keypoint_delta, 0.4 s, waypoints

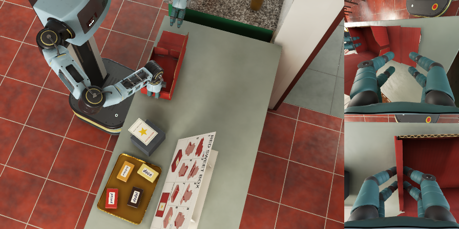R -80 1634 724, 0 100 0, 28 0 96, 3, tips 19 -12 130, 19 7 131, -19 7 131, -19 -12 131. L 19 1588 1080, -17 80 -57, 22 60 77, 29, tips 18 23 131, 19 -23 131, -19 -23 131, -19 23 131. Base. Camera 1685, 0 94 35, 100 0 0

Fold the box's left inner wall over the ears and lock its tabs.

R488503461505500519502498510t500521489i500467475m500468475r500536476 L503538512490470453494454468t500500500i500500500m500500500r500500500 B500500500
